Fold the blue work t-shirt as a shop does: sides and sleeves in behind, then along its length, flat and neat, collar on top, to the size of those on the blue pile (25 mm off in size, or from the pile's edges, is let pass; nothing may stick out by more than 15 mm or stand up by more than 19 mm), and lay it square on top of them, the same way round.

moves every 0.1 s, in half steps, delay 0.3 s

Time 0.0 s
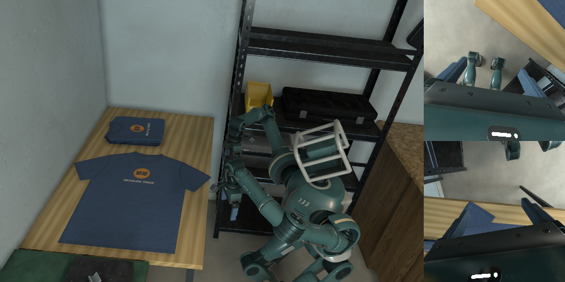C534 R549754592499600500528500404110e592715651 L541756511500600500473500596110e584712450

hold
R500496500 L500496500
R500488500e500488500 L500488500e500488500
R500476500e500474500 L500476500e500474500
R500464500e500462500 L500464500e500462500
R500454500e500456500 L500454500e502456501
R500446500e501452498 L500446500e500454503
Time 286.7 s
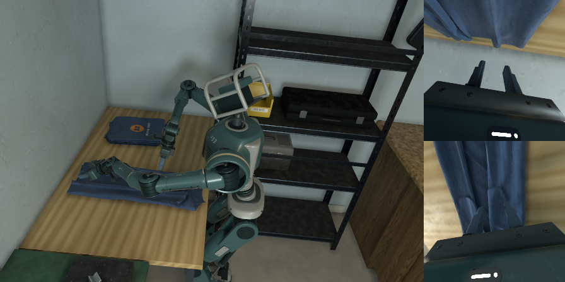C534 R451780606469594488499513599041e488704682 L368785582420555526469500405039e461734515

R389500516512500529500 L495502469500496500500
R389502516509498529500 L493500468500496497503
R390502514506498529500e481510476 L495500466500496497500
R392502513505498528500 L496498468500496500500
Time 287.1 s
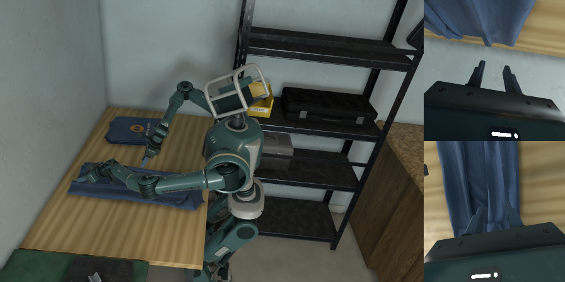C534 R430780609453588495497504600044e483705677 L367785577420555524472500404039e460733511

R393502508502498525500 L495500466500494500500
R391506507499498526500 L495502466
R393510505498496524500 L494504464500496497500
R394512504499496523500 L493506462498494499500
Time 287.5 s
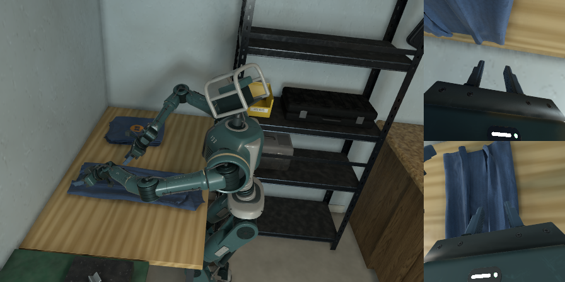C534 R407780611437577498496499600044e479708671 L366785570420556521475500403042e461732507

R398514502499498520500 L493506462498494499500
R405518500497498519500 L493506465500494500500
R416518499498498517500 L495506469500496500500
R430516498498498514500 L497506473
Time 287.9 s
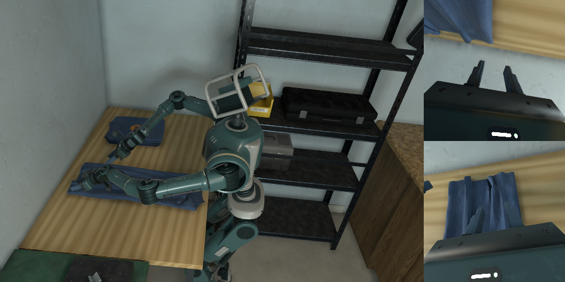C534 R382782612424565496494500600044e475716664 L365786561420557517479500402042e461732503

R447512497499498510500 L497504479500498497500
R464510496499498507500 L496502486
R481506497 L497500492500498500500
hold
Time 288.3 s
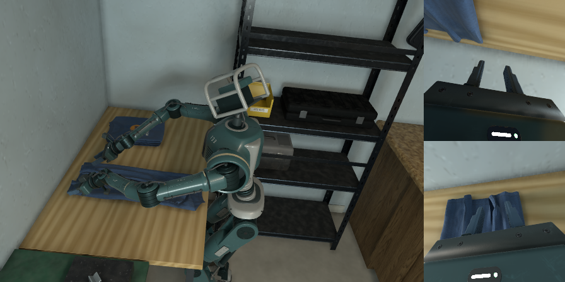C534 R369785612419558494493499600044e472723654 L364787556420558516481500402042e462732500

hold
hold
hold
B501495501
B502487503
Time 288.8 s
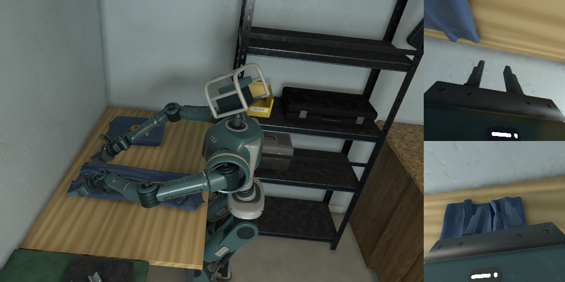C534 R367785612418557494492500600044e471725652 L364787555419557515481500402042e462732500

L500500503 B502478504
B503473505
B503471506
B503473506
B502479504
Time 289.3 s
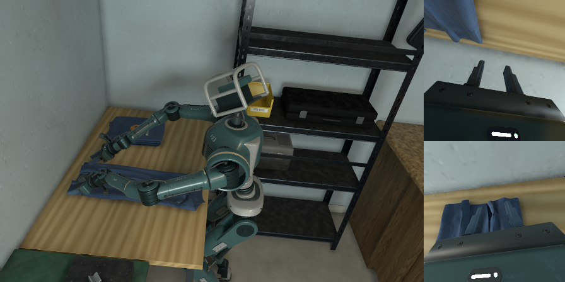C534 R367785617418557493491500600044e470725659 L364787560419557515482500402042e463732507

B502487503
hold
hold
hold
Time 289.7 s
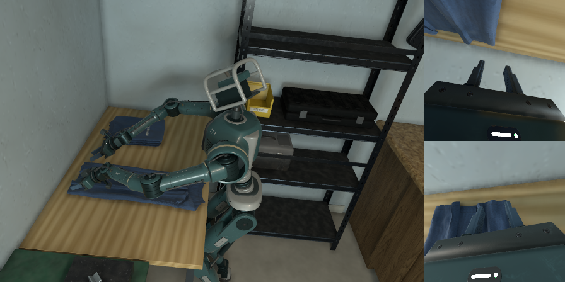C534 R366785625418557492490500599044e469725667 L364787568419557513484500401042e463732515

hold
hold
hold
R497502503 L496502502
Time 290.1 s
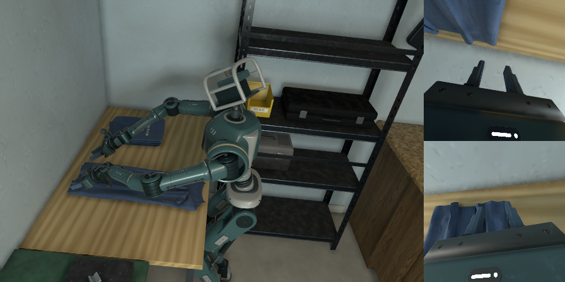C534 R366785624418557492490500599044e468725667 L363787568419557513484500401042e463732515

R492504506500502500500 L493506505
R488510511 L491512508
R485514514499502502500 L487516510
R482520518499504502500 L482522511
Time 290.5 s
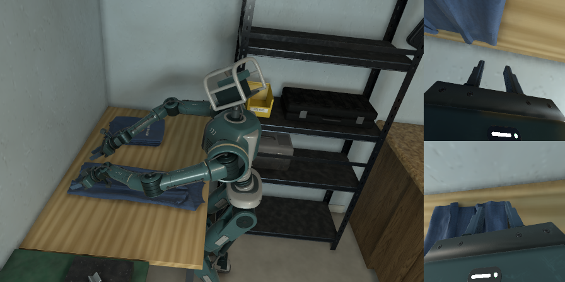C534 R365786625418557492490500600044e468725666 L363787568419557513484500401042e463733516

R479524519 L482528511500502503500
R479528516500504503500 L481532510
R480532514500504503500 L482534508500500503500
R484534510500504503500 L487534510500500503500
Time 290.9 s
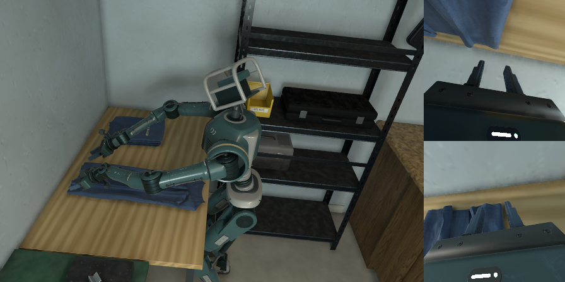C534 R361790628418557493492500600044e468729663 L359792571419557514483500401042e462735523

R487534510500504503500 L489536507500500503500
R493532502500502503500 L492532503500500503500
R497526500 L497528503
R500520500 L500522500
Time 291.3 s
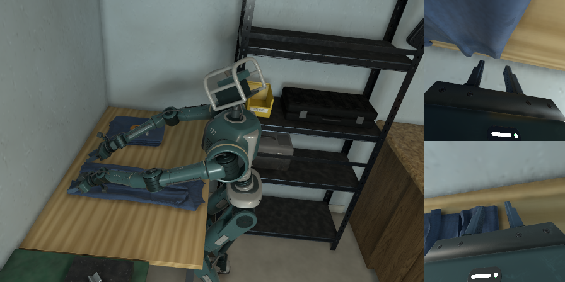C534 R357797631417555496495500600044e469736654 L356799572418555514483500401042e463740532

R500514500 L500514500
hold
hold
L500504500
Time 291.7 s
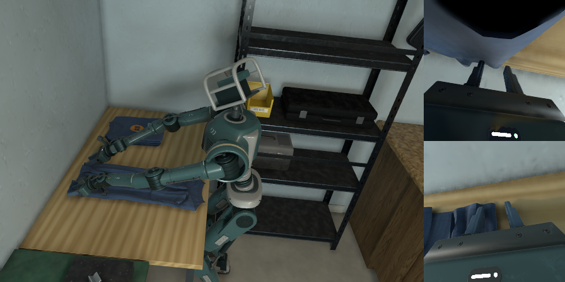C534 R357801631416554496495500600044e470741649 L356804572417554514483500401042e464743538

hold
hold
hold
hold
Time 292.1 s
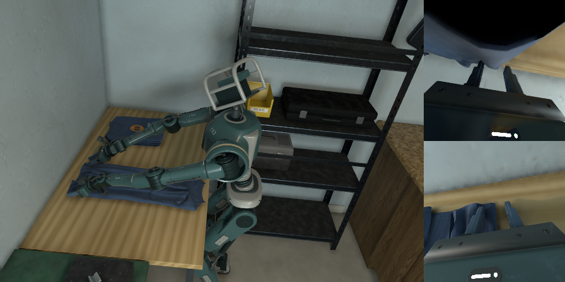C534 R357801631416554496496500600044e470741649 L356804572417554514483500401042e464744538

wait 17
R500504497500500500494 L502504504500500500496
R501504493500500500489 L502506507500500500490
R501504490 L502506510
R499504492501500498494 L502504507498498499495
R501504490 L503504508
R501504493500500500495 L502506507498500499493
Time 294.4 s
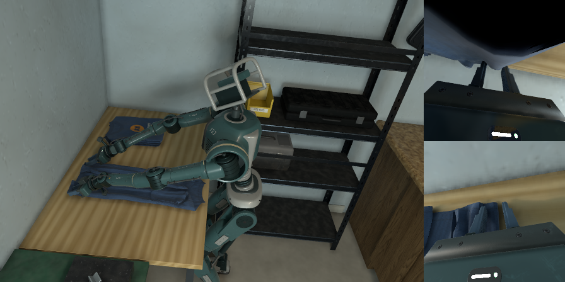C534 R357801629416554496495500600029e470741648 L356804574417554514483500401028e465744539

R501504493 L501506508
R500504494501500498493 L500506506500500500495
R499504492 L502506507
R500504494500502500495 L503506505500500497495
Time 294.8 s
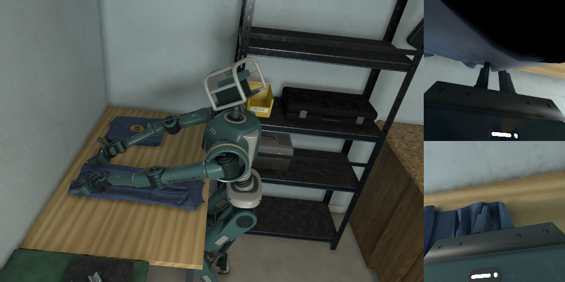C534 R357801628416554496495500600022e470742647 L356804575417554514483500401020e465744541

R501504493 L502506507500500497500
R501504493 L502506504
L502506504
hold
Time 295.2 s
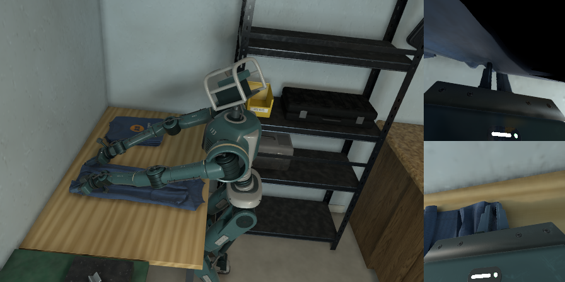C534 R357801627416554497496500600010e470742645 L356804576417554514483500401011e465744542

hold
R500504497500498497497 L503506503500500500496
hold
L502506501
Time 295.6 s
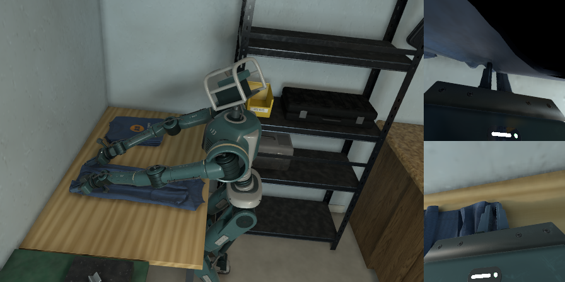C534 R357801626416554497496500600010e470742645 L356804577417554514484500401011e465744542

R501504498500500500500 L500506500500500497500
hold
hold
hold
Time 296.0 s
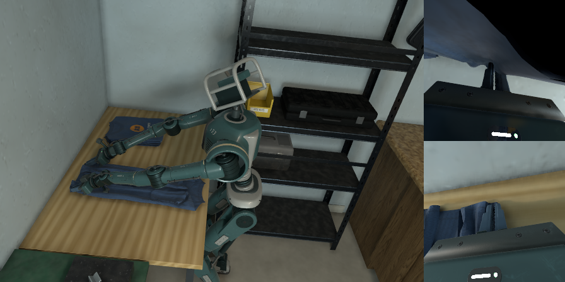C534 R357801626416554496495500600005e470742644 L356804577417554514483500401006e465744542

R498504499500500500495
hold
hold
hold
hold
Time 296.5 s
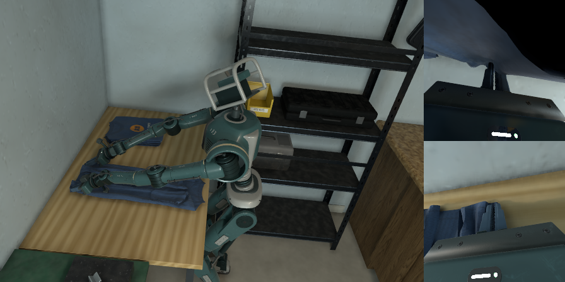C534 R357801626416554496495500600002e471742644 L356804577417554514483500401006e465744542

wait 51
R501496498 L503498500
R504488498 L506488500
R508476499 L508476499
R516464500 L514464499
R524458500 L523456498
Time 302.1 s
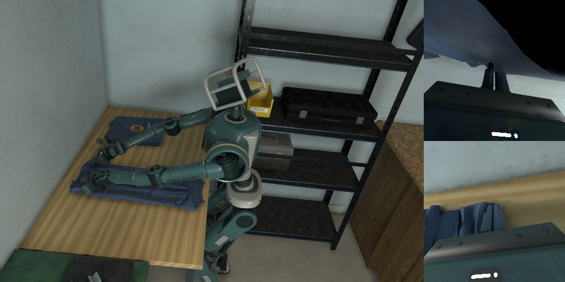C534 R357800626416554496495500600002e470740647 L357803577417554514483500401005e464743539

R533454499 L531454498
R537452497 L537452497
R538450496e503450552 L539450497500500500495
R541450493 L541448498
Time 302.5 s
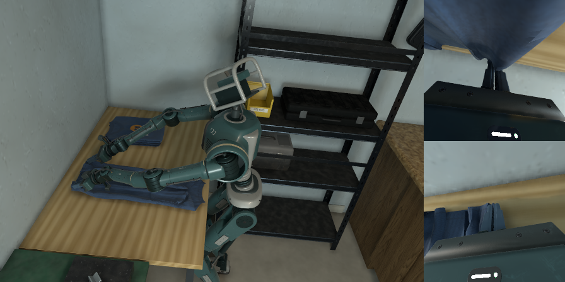C534 R361793626416554496495500600002e468731661 L361796577417555514483500401005e463738526

R542452494 L541450498
R542452494 L541450498
R542454494 L544454498
R542454494 L544454498
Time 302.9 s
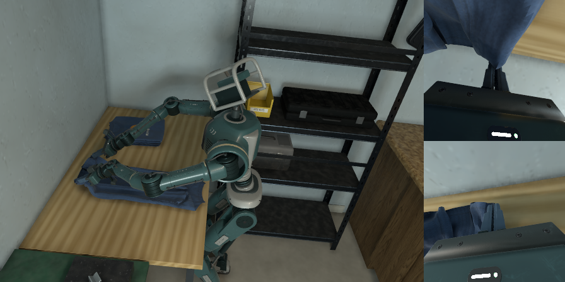C534 R370783625416554496495500600002e469721672 L369785576417554514484500401004e463733514

R544456495 L545456497502500501500
R548456494499500502500 L545456497500500503500e509474465
R548458494500502503500 L546458495500500503500
R548460494500502503500 L548458496500500503500
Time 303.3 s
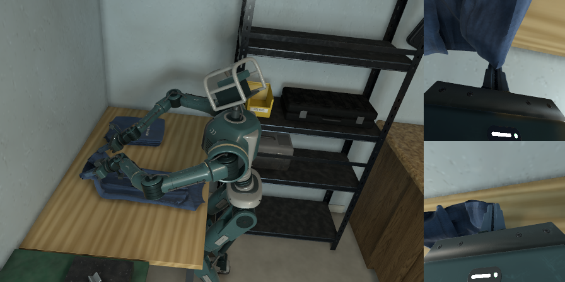C534 R379773624416554496495500600002e472714679 L378775576417554514483500401004e465728506

R548460494500500503500 L549460495500500503500
R548460494e516486527 L549460495
R549460495500500503500 L551460496500500503500
R551462493 L551460496
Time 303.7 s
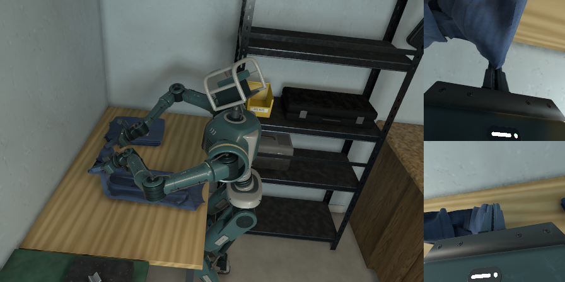C534 R389764623415552496496500600002e475709685 L389766575416552514483500401004e467724500

R549460492 L549462495
R551462493 L549462495
R551462493 L551464496502500501500
R552464495500500503500 L554462496
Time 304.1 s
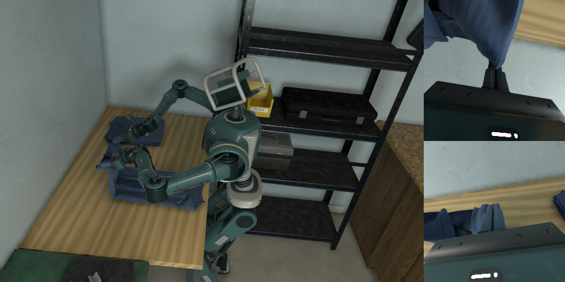C534 R402754621414551496496500600002e478706690 L401756574415551514483500401004e470720494

R552464495 L554464496
R553466493 L555466494
R555470492 L556470496
R555474492 L555474494
